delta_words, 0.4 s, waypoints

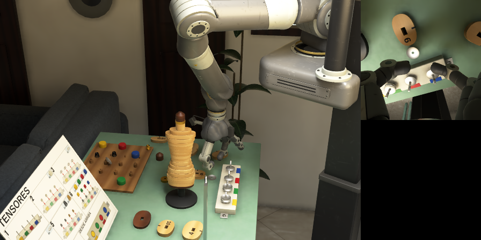R 109 926 1498, 0 100 0, 57 0 82, 36, tips 0 -31 158, 30 125 157, 0 28 160, -30 125 157. Base. Camera 981, -1 45 89, 100 1 0

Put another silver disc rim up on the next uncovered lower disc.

R left 9 down 9 near 11 ccw 19 open 1t500500500i500499500m500500500r500500500 B500500500
